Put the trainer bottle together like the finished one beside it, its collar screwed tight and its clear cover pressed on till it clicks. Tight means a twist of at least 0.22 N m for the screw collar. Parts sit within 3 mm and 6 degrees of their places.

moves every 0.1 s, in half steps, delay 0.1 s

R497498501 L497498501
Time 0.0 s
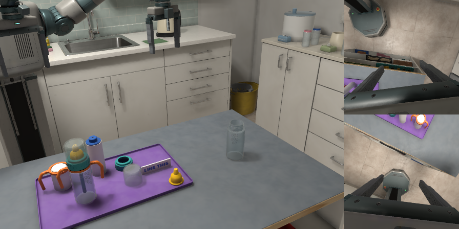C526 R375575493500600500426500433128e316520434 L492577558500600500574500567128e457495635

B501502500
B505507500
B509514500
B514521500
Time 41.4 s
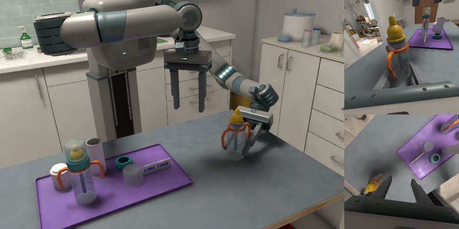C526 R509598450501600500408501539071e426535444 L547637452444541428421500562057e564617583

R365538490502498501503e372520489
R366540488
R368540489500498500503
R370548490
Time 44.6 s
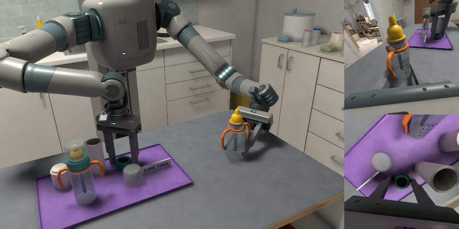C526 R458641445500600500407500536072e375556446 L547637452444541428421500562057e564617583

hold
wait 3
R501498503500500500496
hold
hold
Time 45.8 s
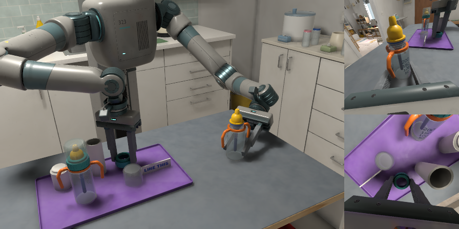C526 R459636445501600500405501532057e375554446 L547637452444541428421500562057e564617583

R588398513499454502500
R607410516500452500500
R617422514500452500500
R621434515500452500500
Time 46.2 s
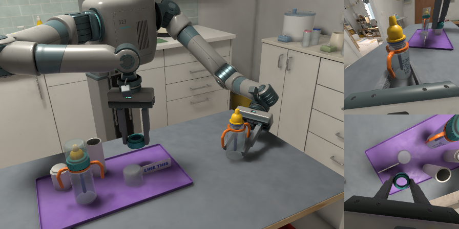C526 R472620446500600500400500508057e387547443 L547637452444541428421500562057e563617583

R620444516500452500500
R618448517500452500500
R613450517498452499500e619474506
R611452516498450499500e616474512
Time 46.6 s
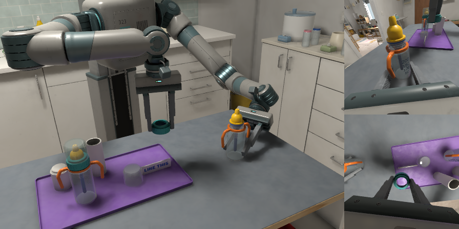C526 R492610448500600501402500481057e407543441 L547637452444541428421500562057e563617583

R611452516499450497500e611476516
R612452514499450497500e613478522
R612454514499452497500e615480527
R614452515498452499500e615478534
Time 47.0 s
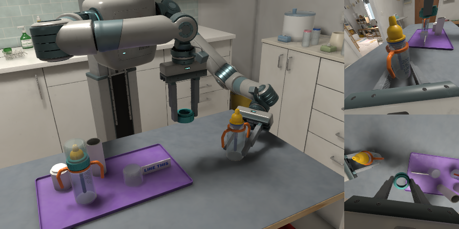C526 R510603450500600500411500454057e425538444 L547637452444541428421500562057e563617583

R616452516498452499500
R620454516498452499500
R623460516498452499500
R614480515498452499500
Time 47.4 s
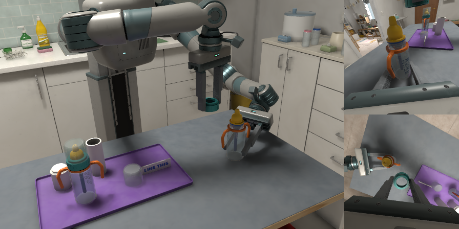C526 R530595452500600501427500431057e445534450 L547637452444541428421500562057e563617583

R599506514498452499500
R570542510499456497500
R542570506499462497500
R517576502499474497500
